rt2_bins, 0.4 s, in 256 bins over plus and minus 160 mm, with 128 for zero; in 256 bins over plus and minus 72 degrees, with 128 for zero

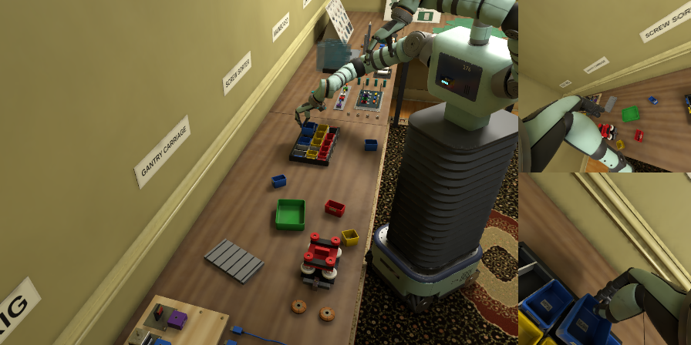R 495 -412 85, 0 0 -100, 70 -71 -1, 0, tips 13 31 104, 21 42 105, 5 43 105. L 469 -9 514, 0 1 -100, -100 0 0, 81, tips 13 10 103, 18 -89 104, 3 -90 105. Base. Camera 1332 927 985, -33 -73 -59, -89 45 -4

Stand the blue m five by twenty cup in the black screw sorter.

0 128 126 119 132 128 123 255 128 128 128 128 128 128 128 128 128 128 128 128 128 128 128 0 128 128 128 128 128 128 128 128 128 128 128 128
